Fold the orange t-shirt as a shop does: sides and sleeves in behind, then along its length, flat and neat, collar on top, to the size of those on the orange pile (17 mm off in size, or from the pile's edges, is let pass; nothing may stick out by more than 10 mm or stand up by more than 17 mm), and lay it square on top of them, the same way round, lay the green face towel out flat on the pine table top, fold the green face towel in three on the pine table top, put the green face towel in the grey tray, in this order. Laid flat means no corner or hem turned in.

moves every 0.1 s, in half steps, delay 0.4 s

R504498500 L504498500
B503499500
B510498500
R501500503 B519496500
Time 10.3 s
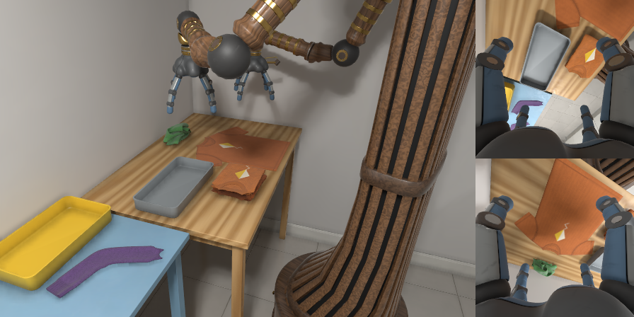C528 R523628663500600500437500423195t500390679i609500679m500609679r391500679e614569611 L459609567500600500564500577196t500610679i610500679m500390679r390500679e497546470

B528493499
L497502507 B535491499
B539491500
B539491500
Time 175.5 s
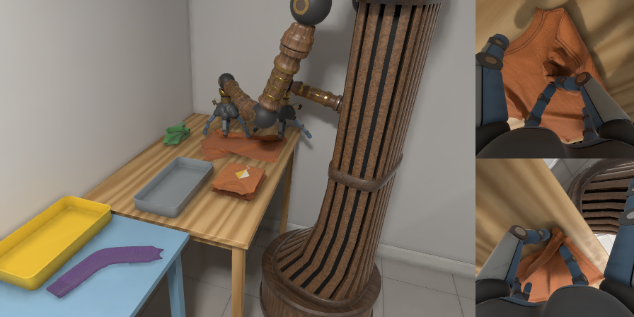C528 R563688668501600500474500403035t500472679i646500657m500527679r354500658e656630622 L489687670500600500514500599000t500511675i616500677m500491673r384501676e530624573

Rt500505500m500495500
hold
Rt500505500m500495500
Rt500505500m500494500
Rt500503499i499500501m500496498
Rt500507497i495500504m500490495r503500502 L501498498
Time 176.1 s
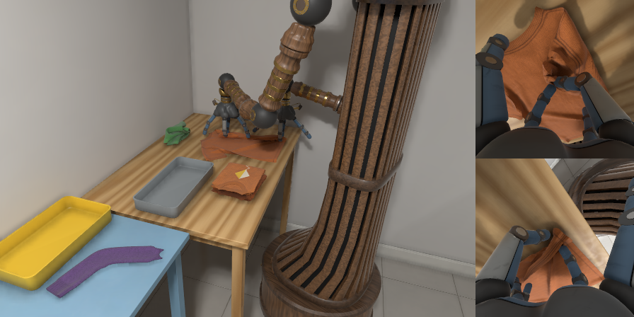C528 R563689668500600500474500403034t500473679i646500657m500527679r354500658e656629622 L489687669500600500514500599000t500511675i616500677m500491673r384501676e530624573

Rt500511494i493500506m500484491r507500506
Rt500511495i492500506m500485493r508500506
Ri492500506m500490495r508500506
Ri492500506r508500506
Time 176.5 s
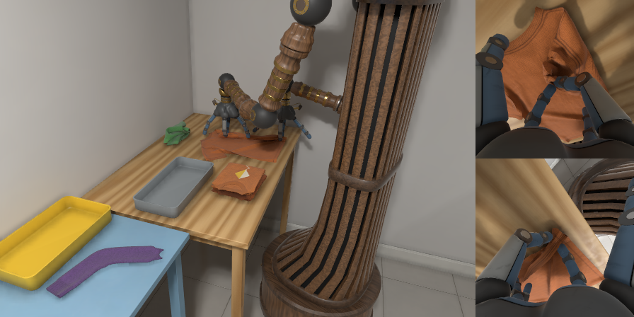C528 R563689668500600500474500403019t500481678i646500658m500519678r354500658e656629622 L489687669500600500514500599000t500511675i616500677m500491673r384501676e530624573

Ri492500505m500493496r508500505
Rt500505497i492500505r508500505
Ri492500505r508500505
Ri492500505r508500505
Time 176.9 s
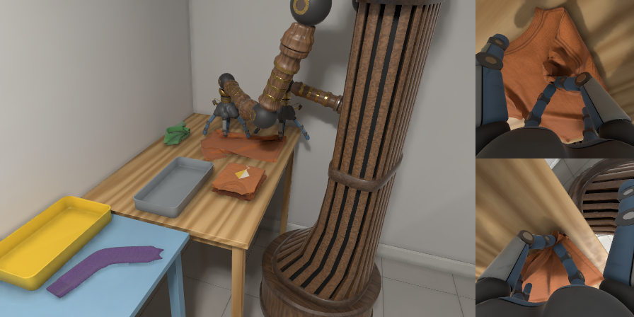C528 R563689668500600500474500403001t500489675i637500664m500509673r363500664e656629622 L489687669500600500514500599000t500511675i616500677m500491673r384501676e530624573

Ri491500505r509500505
Ri492500504r508500504
Ri494500503r506500503
R501498498i496500502r505500502 L501496498
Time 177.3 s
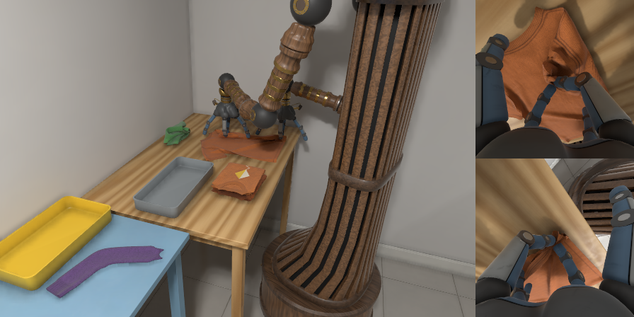C528 R563689668500600500474500403001t500489675i626500672m500509673r373500671e656629622 L489687669500600500514500599000t500511675i616500677m500491673r384501676e530624573

R501494498r503500501 L502492501500502500500
R503490499 L503488504500504500500
R504486502 L504486506500506500500
R504486502 L505484507500506500500
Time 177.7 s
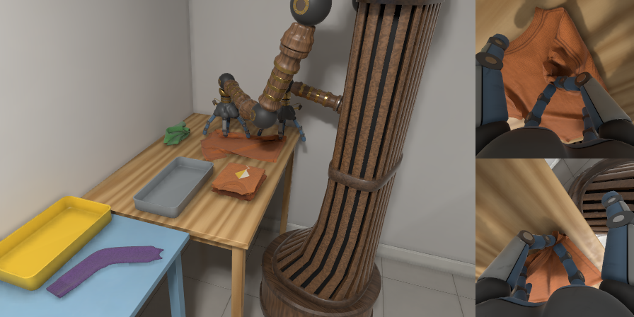C528 R563689668500600500474500403001t500489675i618500676m500509673r382500676e656629622 L489687669500600500514500599000t500511675i616500677m500491673r384501676e530624573

R501484503 L505484507500506500500
R503484504 L505482509500506500500
R503484504 L506482512498508499500
R503486504 L506482512498508499500
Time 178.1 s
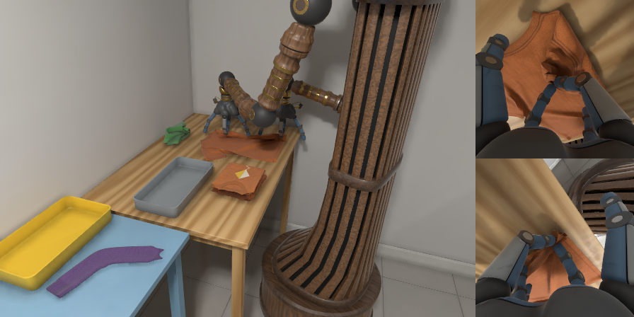C528 R563687668500600500474500403001t500489675i616500677m500509673r385500677e656629622 L490685671500600500517500599000t500511675i616500677m500491673r384501676e529623574

R505486504 L506484512500508500500
R505488504 L507484512501508498500
R505488504500502500500 L509484513501508498500
R505490507500506500500 L506486514500510500500
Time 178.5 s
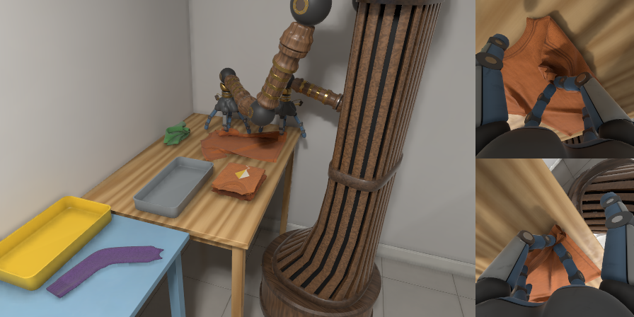C528 R563683669500600500474500403001t500489675i616500677m500509673r385500677e655630623 L491681673500600499522501597000t500511675i616500677m500491673r384501676e528622576

R505490507500506500500 L506488514500510500500
R505490507500506500500 L508488515502508501500
R505492507500506500500 L508490515502508501500
R504494506500504500500 L506490514500508500500e485490513
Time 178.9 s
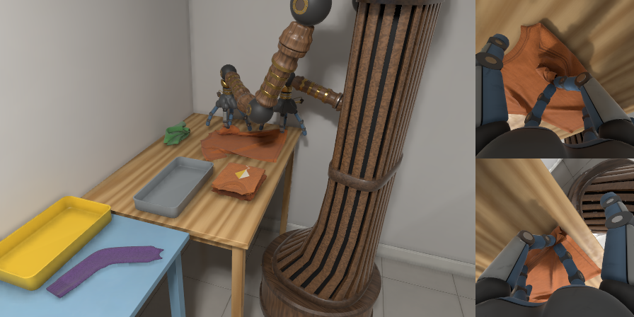C528 R564681671500600500473500404001t500489675i616500677m500509673r385500677e655630623 L492678676501600499529501596000t500511675i616500677m500491673r384501676e526621579

R504494506500504500500 L507492512500506500500
R505496504 L504494511500504500500
R503496504500502500500 L505494509500504500500
R504498502500502500500 L505494504
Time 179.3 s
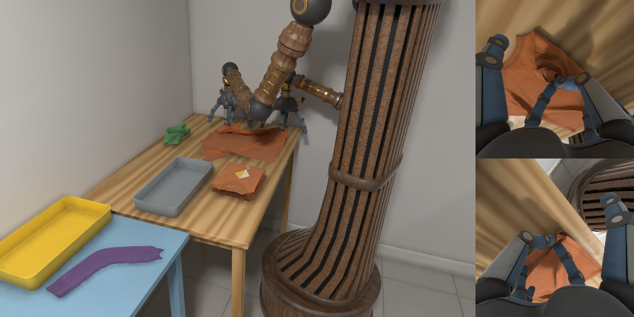C528 R565679673500600500469500405001t500489675i616500677m500509673r385500677e655630623 L494676680500600500535500594000t500511675i616500677m500491673r384501676e525619581

hold
L501498498
hold
L501500498500502500500
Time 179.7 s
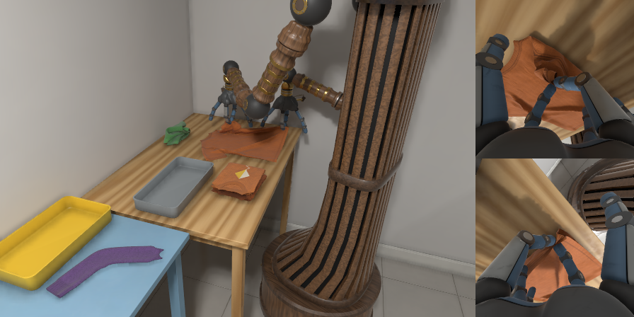C528 R566679674500600500467500406001t500489675i616500677m500509673r385500677e654630623 L495675683500600499538501592000t500511675i616500677m500491673r384501676e523618584

L501500498
hold
hold
R500498496
R499498493 L499498497500498500500
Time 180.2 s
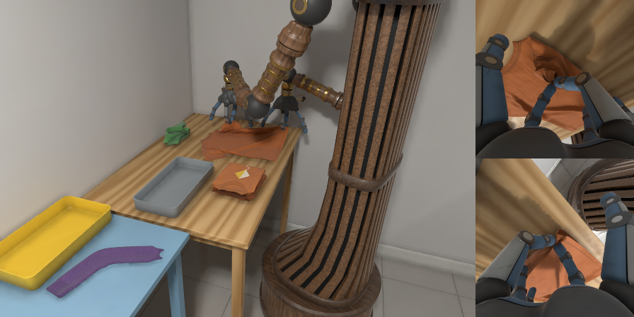C528 R566679674500600500466500406001t500489675i616500677m500509673r385500677e654630623 L495675683500600499539501592000t500511675i616500677m500491673r384501676e523618584

R498500490
R496502489 L500498496503498499500
R497502488 L499498493503496499500
R497502488 L497498492500496500500
R498502486 L497498492500496500500
R496504485 L497500492
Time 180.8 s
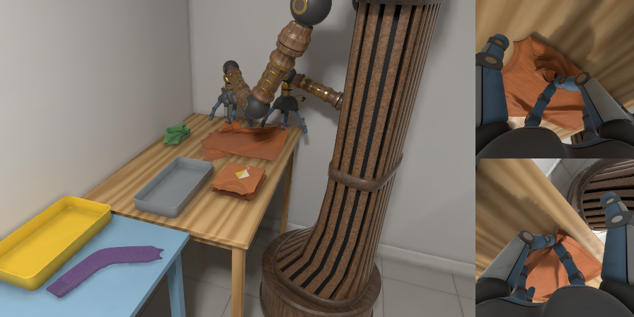C528 R566679673500600500466500406001t500489675i616500677m500509673r385500677e654630623 L495675683500600499538501592000t500511675i616500677m500491673r384501676e523618584

R494506484 L496500489500496500500
R495506482 L497502488500494500500
R496506480 L497506483500492500500
R494508480 L494508480500492500500
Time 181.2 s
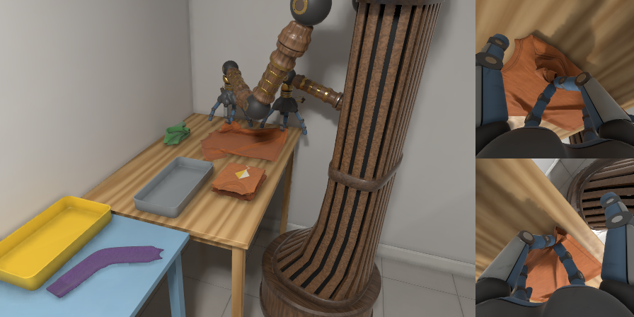C528 R565680671500600500466500406001t500489675i616500677m500509673r385500677e655630622 L494675682500600500536500593000t500511675i616500677m500491673r384501676e523618583

R494510480 L491510478502492501500
R494510480 L491514478500492500500
R496510480 L493516477500492500500
R497510483 L493514479499492502500
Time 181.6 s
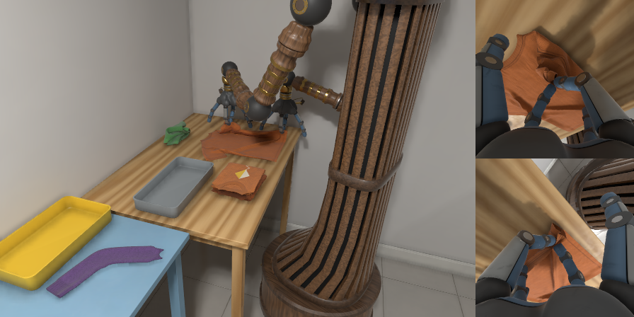C528 R564681667500600500466500406001t500489675i616500677m500509673r385500677e656630622 L493676680501600500532500595000t500511675i616500677m500491673r384501676e524619581

R496510485499498502500 L495514482499492502500
R496508485 L496516485500494500500
R498508486500498500500 L496516485500494500500
R499508488500496500500 L495514487500494500500
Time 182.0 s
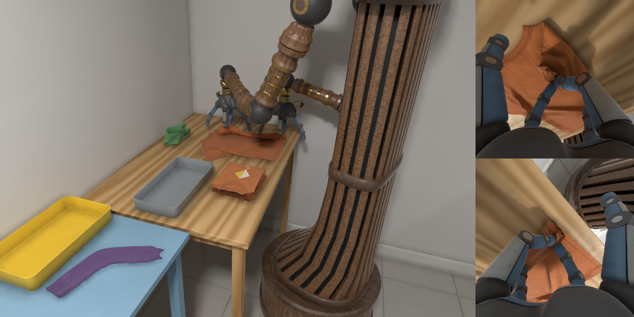C528 R562684663500600500466500406001t500489675i616500677m500509673r385500677e656629622 L491679675501600500526500597000t500511675i616500677m500491673r384501676e526621577

R498508490 L497514488500494500500
R498508490500498500500 L496514489500494500500
R498508490 L498514490502496501500
R499506493502498501500 L498512490502496501500
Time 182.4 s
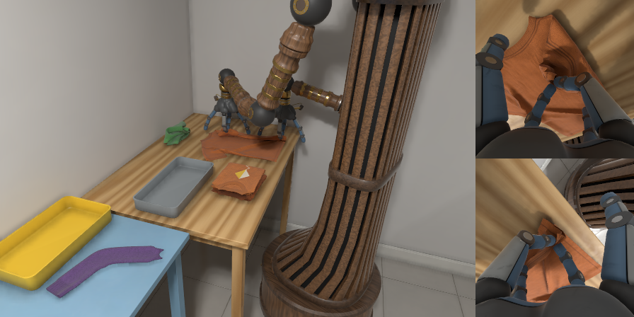C528 R561686660500600500468500405001t500489675i616500677m500509673r385500677e657629621 L490683672500600500520500598000t500511675i616500677m500491673r384501676e528623575

R500504496 L497510492500496500500
R500504496500498500500 L498508495
L500504496500498500500
hold
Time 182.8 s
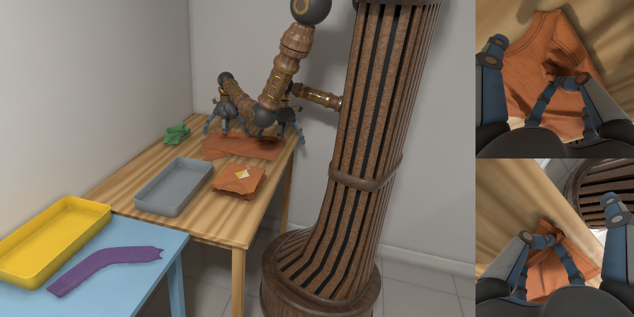C528 R561688658500600499469499405001t500489675i616500677m500509673r385500677e657629621 L489686669500600500516500599000t500511675i616500677m500491673r384501676e529624573

hold
hold
Rt500502499i505500497m500496498r494500497 Lt500497498i505500498m500504498r495499498
R501500498t500497501i517500491m500504502r484500491 Lt500503501i518500490m500496502r485499492
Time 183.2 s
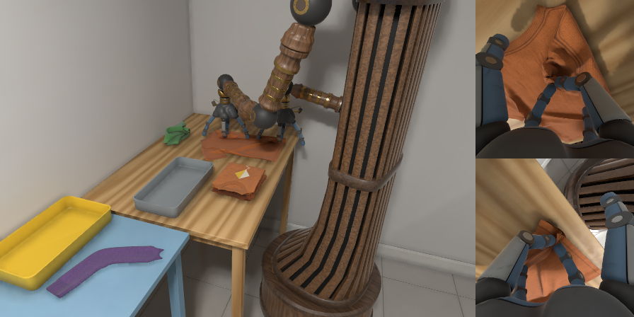C528 R560689657500600500471500404001t500489675i616500677m500509673r385500677e658629621 L489688668501600500514500599000t500511675i616500677m500491673r384501676e530624573

Rt500492503i522500486m500510505r477500487 Lt500509503i522500487m500489505r478500487
Rt500491503i520500486m500512505r481500488 Lt500509504i520500486m500488506
Rt500494503i515500488r486500490 Li515500489r485500489
Ri509500494r491500492 Lm500496501r490500492
R501490498 L501490498
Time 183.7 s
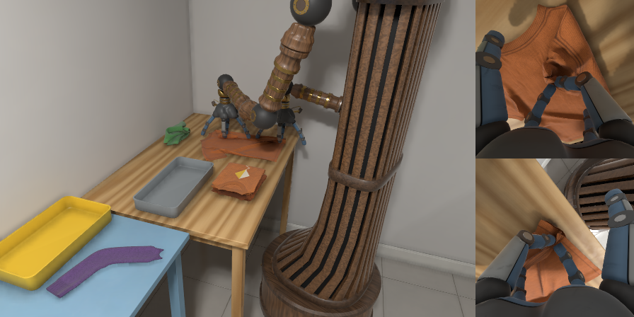C528 R560689657500600500471500404002t500488675i622500674m500509674r379500674e658629621 L489688668500600500514500599002t500512675i622500674m500491674r378500674e530624572

R503478499i502500499e494502495 L501478498
R503468499 L501470498
R501466498 L501466498
R499470497 L500468500i501500499
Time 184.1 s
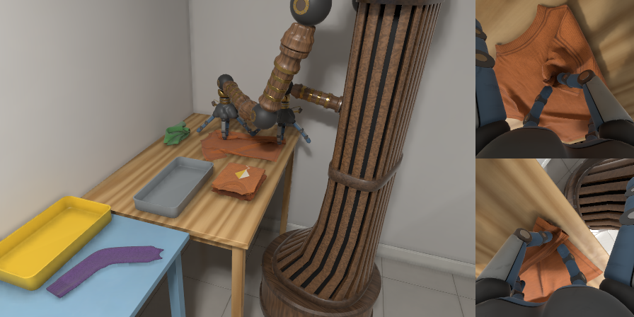C528 R560689657500600500471500404022t500479679i645500658m500521679r356500659e658629621 L489688668500600500514500599022t500521679i646500658m500479679r356500659e530624572

R501478498 L502476501
R501488498 L503488499
L501494498
R501498498 Li502500498
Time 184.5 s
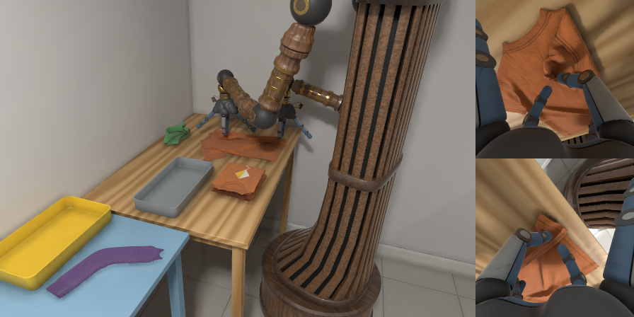C528 R560682657500600500471500404023t500479679i646500658m500521679r354500657e657629621 L489681668500600501514499599023t500521679i645500658m500479679r354500658e529624573

hold
Rt500499499m500501500 Lt500497499m500501500
R506498496500502500500t500493499m500507500 Lt500495499i502500498m500504500
R510496494500504500500t500491500m500508500 Lt500495500
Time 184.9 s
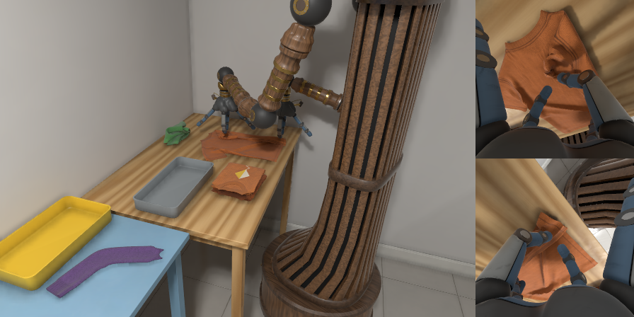C528 R560680657500600500471500404023t500479679i646500658m500521679r354500657e656629621 L489679668500600500514500599023t500521679i645500659m500479679r354500658e529624573

R513496491500506500500 Li502500498m500504500
R517496488500506500500 Lt500497499i501500498m500505498r501500501
R518494486500508500500 L500500500t500500499i502500498m500501500r500500499
R516494485500510500500 Lt500501500i505500496m500501500
R514494485500510500500 Lt500501501i503500497r499500499
